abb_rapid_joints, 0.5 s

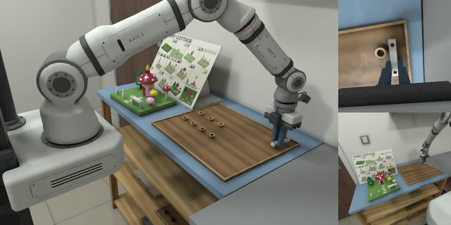R joints 23 58 76 0 46 -17, 662 -255 832, 0 0 -100, -11 -99 0, 13. Torso joints 537. Base. Camera -125 -709 1342, 53 73 -44, 81 -58 1
MoveAbsJ [22.9,58.2,75.8,0.0,45.7,-16.8], vmax, fine, tool0;
g_MoveTo 12.7;
Set_torso [537.1];
Set_base [0.0,0.0,0.0];

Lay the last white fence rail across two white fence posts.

MoveAbsJ [16.8,46.3,94.2,-0.1,39.4,-24.6], vmax, fine, tool0;
g_MoveTo 0.0;
Set_base [0.2,0.0,0.0];
